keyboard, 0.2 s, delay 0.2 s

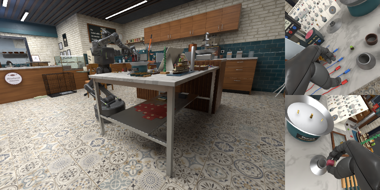R -171 -41 1347, 0 100 0, 94 0 33, 9, tips 15 35 124, 24 59 125, 6 58 125, -10 43 56, -22 42 51. L -86 -20 2024, 1 100 0, -73 0 69, 48, tips 15 -15 125, 24 -78 126, 6 -78 126, -9 -40 66, -21 -39 59. Base. Camera 934, -1 27 96, 100 4 0

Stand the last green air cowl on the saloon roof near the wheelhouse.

R> d3 f1 x9 L> d3 f1 B 1 1 0.1
